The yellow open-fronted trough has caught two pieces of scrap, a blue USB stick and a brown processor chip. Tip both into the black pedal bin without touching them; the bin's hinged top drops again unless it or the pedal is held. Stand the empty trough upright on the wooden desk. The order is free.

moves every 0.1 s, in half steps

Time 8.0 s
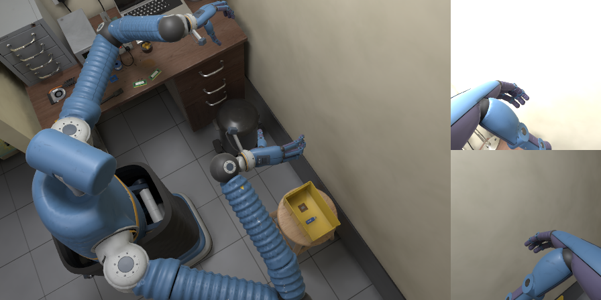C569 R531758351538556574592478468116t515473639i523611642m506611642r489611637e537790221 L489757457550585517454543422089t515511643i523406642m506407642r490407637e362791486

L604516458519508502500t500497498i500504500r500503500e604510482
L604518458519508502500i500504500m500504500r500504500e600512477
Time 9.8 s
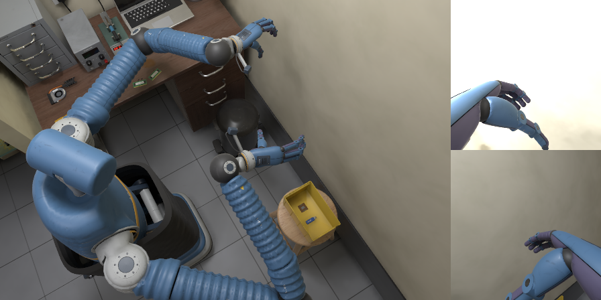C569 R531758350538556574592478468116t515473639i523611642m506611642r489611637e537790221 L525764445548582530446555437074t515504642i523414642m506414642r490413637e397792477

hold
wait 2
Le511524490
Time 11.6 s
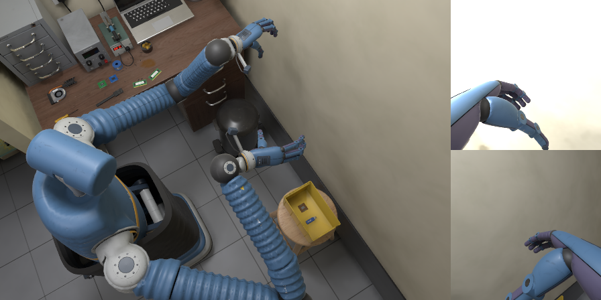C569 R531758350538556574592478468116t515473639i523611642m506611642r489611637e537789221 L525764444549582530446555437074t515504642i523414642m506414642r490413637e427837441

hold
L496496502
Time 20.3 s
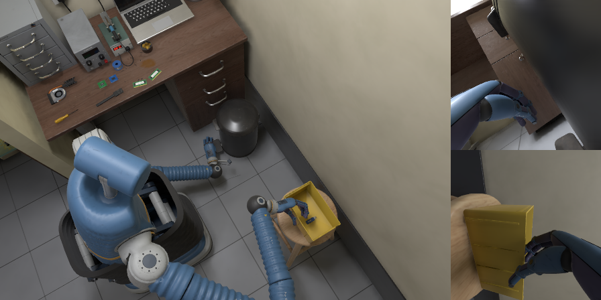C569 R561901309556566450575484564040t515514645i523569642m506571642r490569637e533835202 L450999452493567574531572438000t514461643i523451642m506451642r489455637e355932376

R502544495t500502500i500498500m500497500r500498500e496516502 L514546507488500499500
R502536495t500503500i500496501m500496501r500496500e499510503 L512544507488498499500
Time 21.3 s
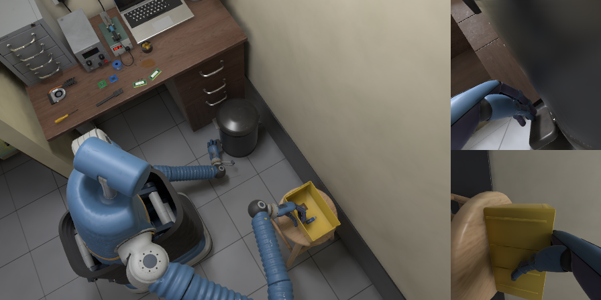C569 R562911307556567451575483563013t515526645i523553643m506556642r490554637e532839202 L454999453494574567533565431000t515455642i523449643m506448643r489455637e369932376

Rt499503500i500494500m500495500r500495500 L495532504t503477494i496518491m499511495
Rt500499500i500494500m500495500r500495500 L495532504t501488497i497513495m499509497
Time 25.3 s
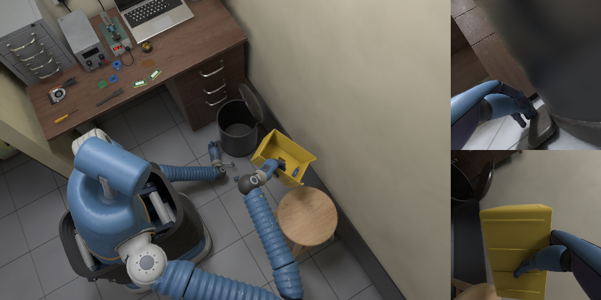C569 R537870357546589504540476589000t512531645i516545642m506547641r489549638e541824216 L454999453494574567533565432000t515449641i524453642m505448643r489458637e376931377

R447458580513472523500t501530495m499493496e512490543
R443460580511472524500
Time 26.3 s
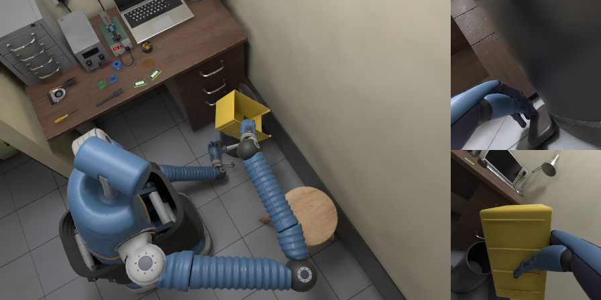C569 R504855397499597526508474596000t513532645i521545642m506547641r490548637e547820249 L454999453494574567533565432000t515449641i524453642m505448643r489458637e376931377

R436468579509476524500t503531495i499491496e497506574
R433468578509476524500i497494497e495510578
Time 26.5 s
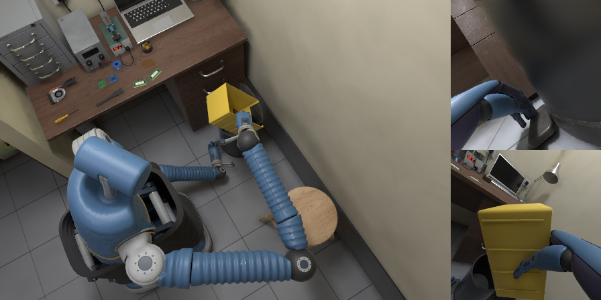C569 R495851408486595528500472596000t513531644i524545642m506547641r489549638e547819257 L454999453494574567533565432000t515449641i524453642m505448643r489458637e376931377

R433470578507474525500e492518581
R436472579507474525500i497490495e487526586
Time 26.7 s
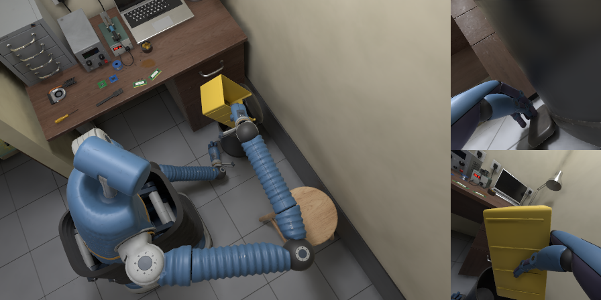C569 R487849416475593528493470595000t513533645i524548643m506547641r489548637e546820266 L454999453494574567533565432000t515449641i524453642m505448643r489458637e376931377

R436470579507476525500e483534585
R439472573509478524500i497487494r500497499e478542584
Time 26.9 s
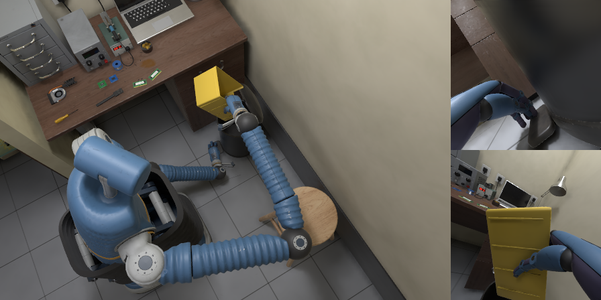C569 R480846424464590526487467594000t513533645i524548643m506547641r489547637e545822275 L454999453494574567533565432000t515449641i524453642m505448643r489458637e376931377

R445474566508480523500
R454478553506484517500
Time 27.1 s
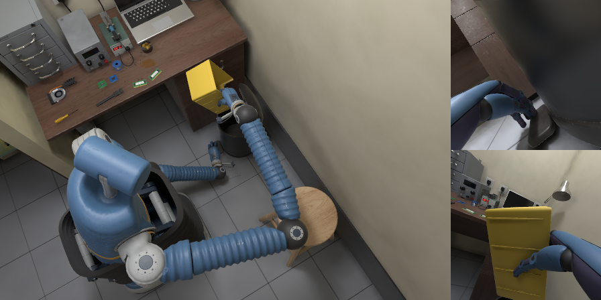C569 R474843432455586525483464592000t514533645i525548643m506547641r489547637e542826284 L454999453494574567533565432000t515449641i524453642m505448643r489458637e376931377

R462482542504488514500t503529494i496489495
R475486527505492511500
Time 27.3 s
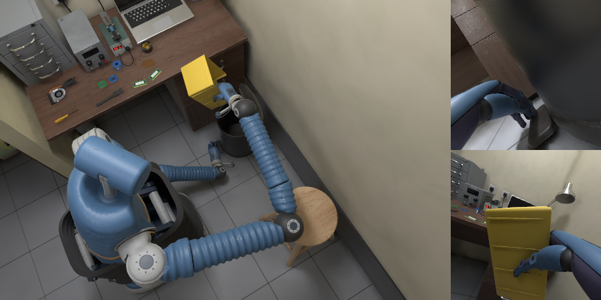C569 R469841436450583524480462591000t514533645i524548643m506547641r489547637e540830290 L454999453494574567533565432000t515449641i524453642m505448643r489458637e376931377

R485490516503494507500
R493494508t503529495i497487494
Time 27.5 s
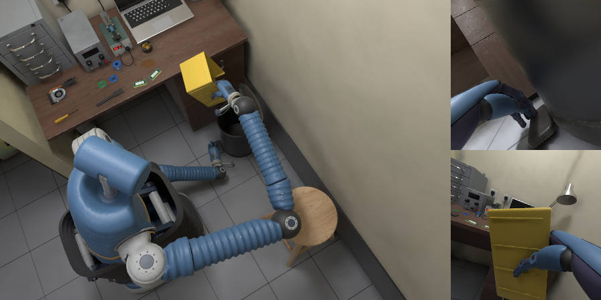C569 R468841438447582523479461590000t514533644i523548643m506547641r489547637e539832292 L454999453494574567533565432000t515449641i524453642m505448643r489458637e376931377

R496494502504500503500 L496506502
hold
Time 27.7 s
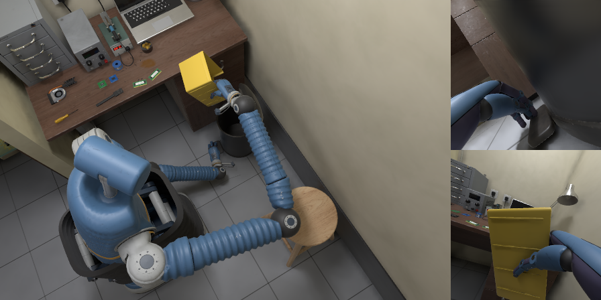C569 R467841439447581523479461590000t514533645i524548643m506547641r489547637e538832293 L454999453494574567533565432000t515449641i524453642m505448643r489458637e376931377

hold
hold
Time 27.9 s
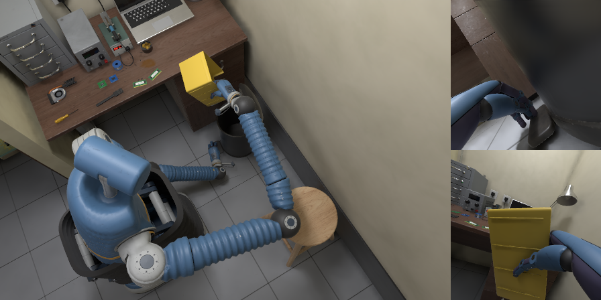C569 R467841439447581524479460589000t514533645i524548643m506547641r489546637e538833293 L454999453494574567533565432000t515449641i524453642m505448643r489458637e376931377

R499496498501500502500
hold
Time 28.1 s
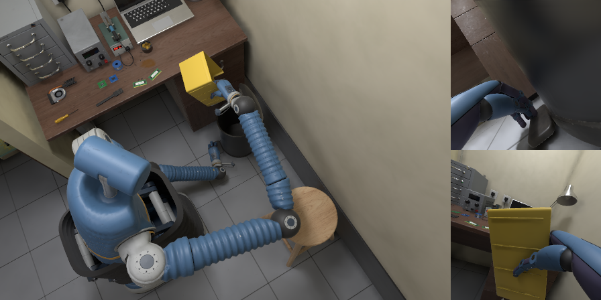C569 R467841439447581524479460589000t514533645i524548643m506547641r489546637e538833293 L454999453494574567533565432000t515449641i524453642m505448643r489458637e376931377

R503500501502500504500
R506506504501500506500e496516500
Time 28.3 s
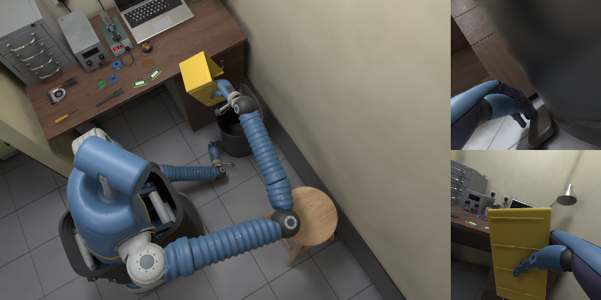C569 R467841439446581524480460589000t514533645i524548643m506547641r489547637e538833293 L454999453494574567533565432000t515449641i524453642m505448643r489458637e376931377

R514516507498500510500e492526502
R521524508495500513500
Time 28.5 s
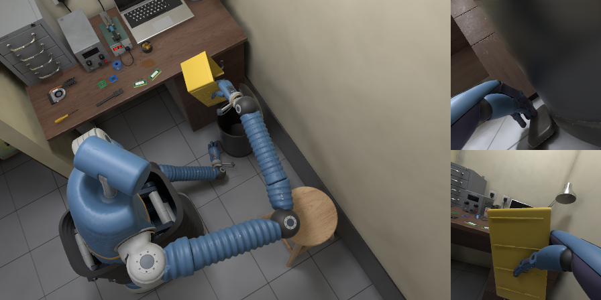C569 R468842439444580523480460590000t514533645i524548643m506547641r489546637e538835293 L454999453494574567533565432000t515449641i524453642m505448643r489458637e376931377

R527538511495500518500
R534546515495500522500
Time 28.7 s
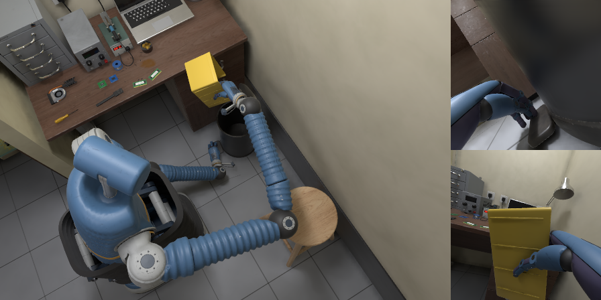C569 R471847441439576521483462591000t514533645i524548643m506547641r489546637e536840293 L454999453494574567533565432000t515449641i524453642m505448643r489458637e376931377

R535550517493500523500
R536550516491500524500
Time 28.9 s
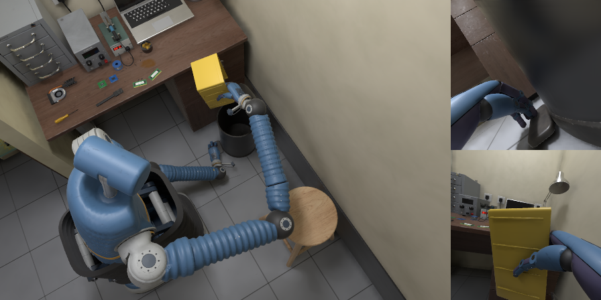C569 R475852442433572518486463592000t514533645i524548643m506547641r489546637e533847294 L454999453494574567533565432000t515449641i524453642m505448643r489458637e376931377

R536548516491500524500
R535548514493500523500t504529495i496486493r500499500e473552513
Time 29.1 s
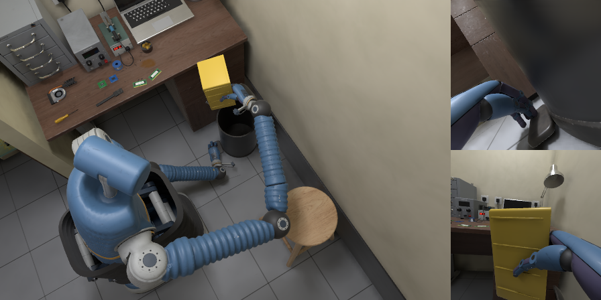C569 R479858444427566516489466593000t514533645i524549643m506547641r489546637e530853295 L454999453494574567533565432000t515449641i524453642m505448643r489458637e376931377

R530540512496500524500
R529532511498500523500
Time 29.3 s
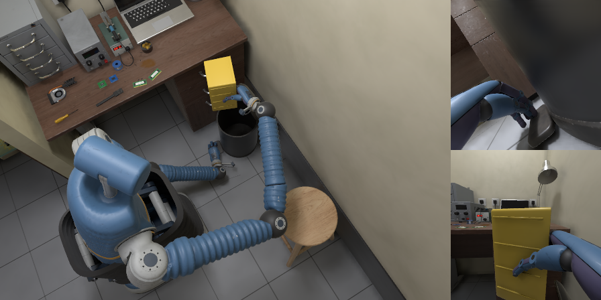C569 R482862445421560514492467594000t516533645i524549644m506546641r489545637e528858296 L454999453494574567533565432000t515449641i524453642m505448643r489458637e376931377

R528526507498498523500t501528495i495483492r501497499
R525520506498498523500
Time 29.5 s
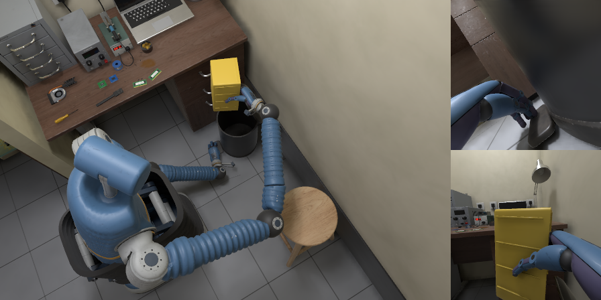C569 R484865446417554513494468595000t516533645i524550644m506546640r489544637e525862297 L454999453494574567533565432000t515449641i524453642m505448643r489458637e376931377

R522514505499498522500
R521514503499498522500
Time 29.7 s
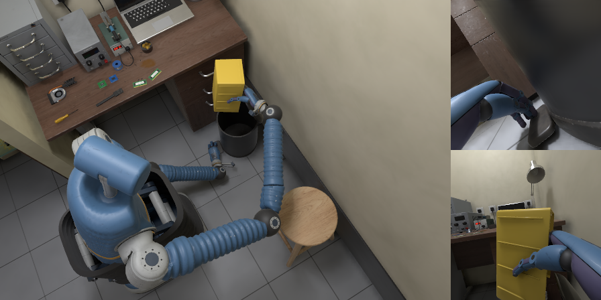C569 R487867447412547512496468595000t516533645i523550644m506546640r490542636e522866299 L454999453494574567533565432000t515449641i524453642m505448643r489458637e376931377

R520512504499498522500i496481491r500499500
R517512503499498522500
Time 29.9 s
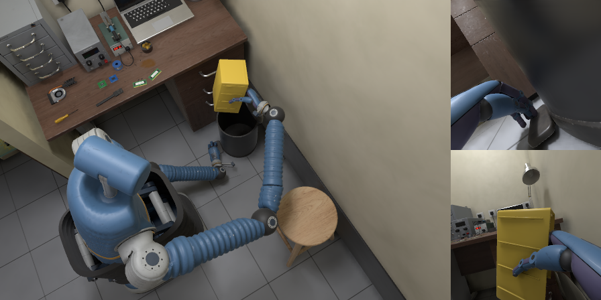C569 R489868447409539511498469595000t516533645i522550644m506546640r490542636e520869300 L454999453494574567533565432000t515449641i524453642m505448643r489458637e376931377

R519508502501498522500
R518510500500498520500t500528495i497479490m500495497r500499500
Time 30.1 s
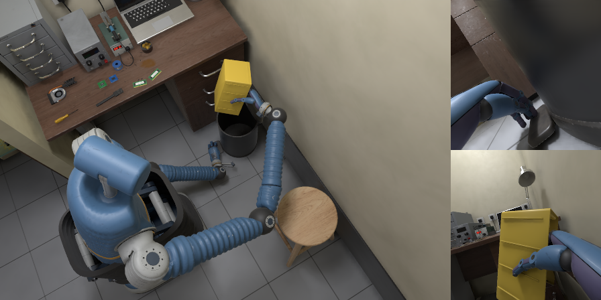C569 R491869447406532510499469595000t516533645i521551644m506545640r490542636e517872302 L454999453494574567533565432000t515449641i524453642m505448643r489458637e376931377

R517508503500498520500i498480491m500496498e482514517
R514508502500498520500t499528495i498478489e482514517
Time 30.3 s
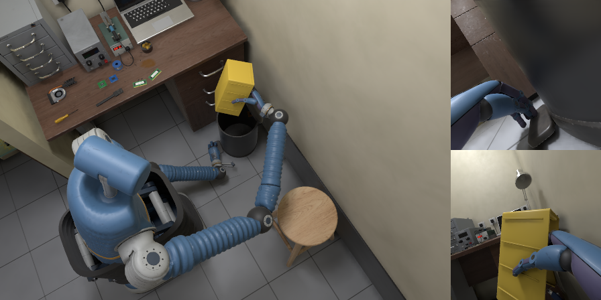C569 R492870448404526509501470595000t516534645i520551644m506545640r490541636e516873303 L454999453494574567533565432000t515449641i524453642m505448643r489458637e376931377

R516508501500500520500e477518517
R514508502500500520500e477518517
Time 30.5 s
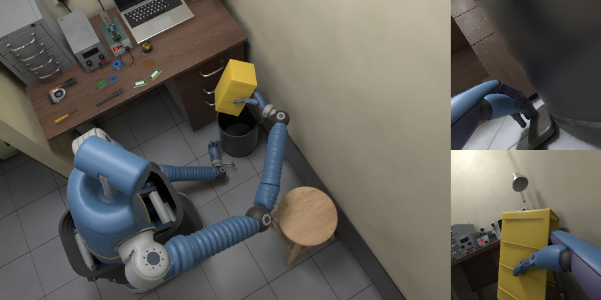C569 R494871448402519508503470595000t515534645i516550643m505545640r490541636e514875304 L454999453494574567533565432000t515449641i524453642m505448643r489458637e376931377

R512506503499500516500t499527495i502476487r500499500e481514516
R509506500500500513500
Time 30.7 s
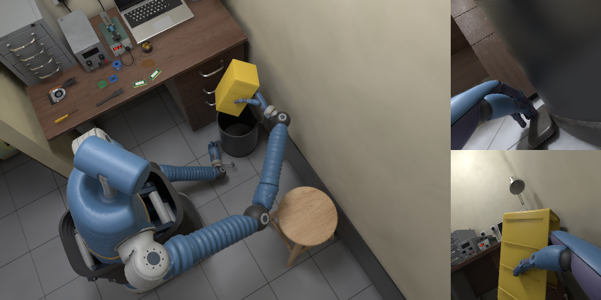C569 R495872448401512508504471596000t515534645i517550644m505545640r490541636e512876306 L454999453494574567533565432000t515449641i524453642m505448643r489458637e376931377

R506500499502500508500t498527494i501479489
R504498500503500505500t495528494i498483492r500499499
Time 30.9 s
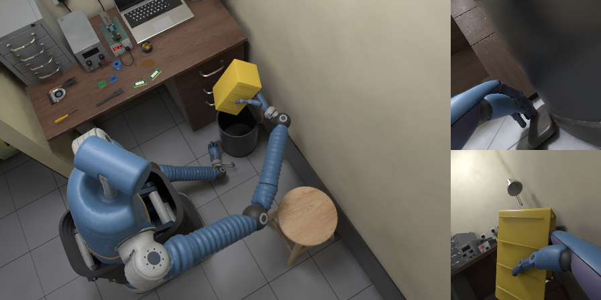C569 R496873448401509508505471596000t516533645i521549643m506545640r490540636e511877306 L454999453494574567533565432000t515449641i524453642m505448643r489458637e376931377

Ri498481490
hold
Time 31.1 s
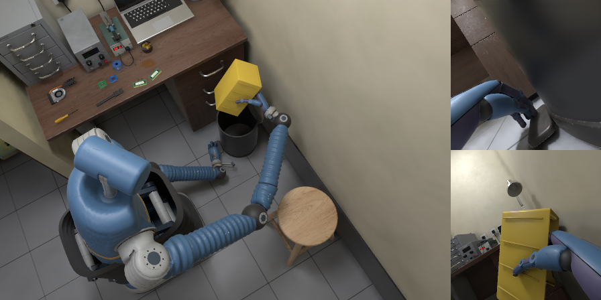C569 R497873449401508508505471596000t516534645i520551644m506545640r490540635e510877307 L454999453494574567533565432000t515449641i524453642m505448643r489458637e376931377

Rt496528495i499481491
hold
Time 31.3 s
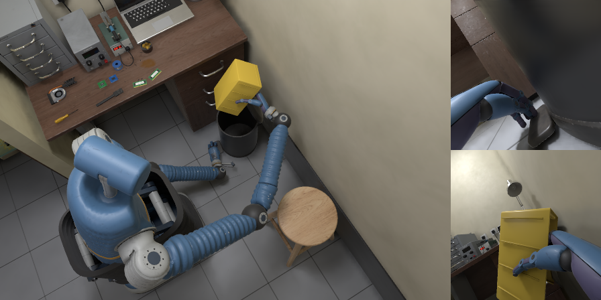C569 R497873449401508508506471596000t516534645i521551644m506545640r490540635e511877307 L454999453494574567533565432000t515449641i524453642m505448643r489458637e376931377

hold
Ri497484492r500499500
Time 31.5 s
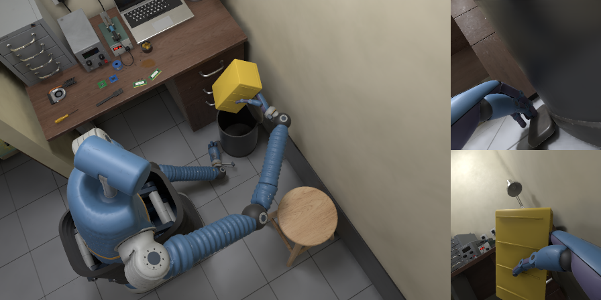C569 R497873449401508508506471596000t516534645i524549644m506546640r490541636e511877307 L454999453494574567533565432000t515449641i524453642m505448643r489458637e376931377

R499496498i497485493r500498499
R498496496
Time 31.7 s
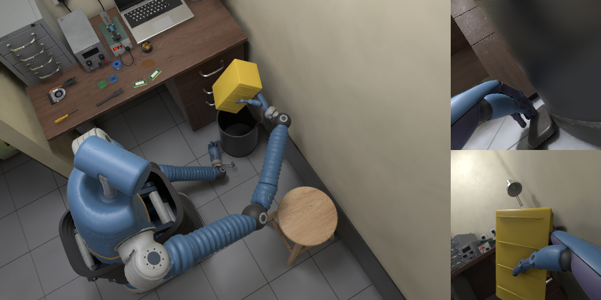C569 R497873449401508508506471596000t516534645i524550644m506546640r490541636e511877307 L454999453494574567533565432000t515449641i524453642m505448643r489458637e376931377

R500496496
Rt495528494i496486493r500497499
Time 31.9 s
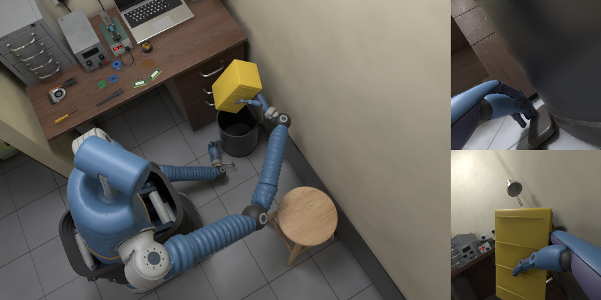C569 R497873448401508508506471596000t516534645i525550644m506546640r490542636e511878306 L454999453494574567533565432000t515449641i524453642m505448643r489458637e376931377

hold
hold
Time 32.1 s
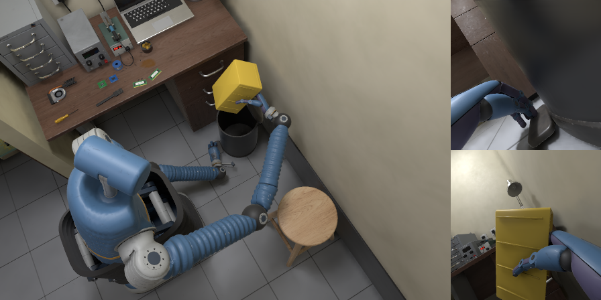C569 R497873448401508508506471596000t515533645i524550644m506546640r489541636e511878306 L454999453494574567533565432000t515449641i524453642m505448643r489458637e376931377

R495490498501500497500
R492486497503500492500i496484493m499496498r501498499
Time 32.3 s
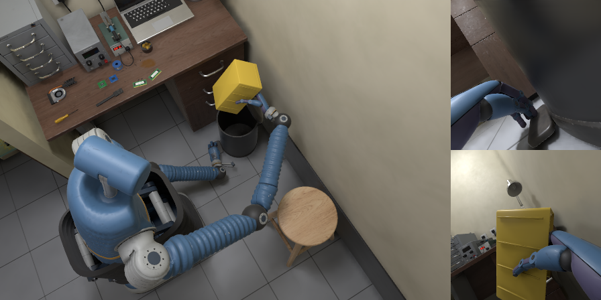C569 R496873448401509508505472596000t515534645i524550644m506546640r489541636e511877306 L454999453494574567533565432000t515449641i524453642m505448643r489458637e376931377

R488478497505500487500
R485472496504502480500i496483492
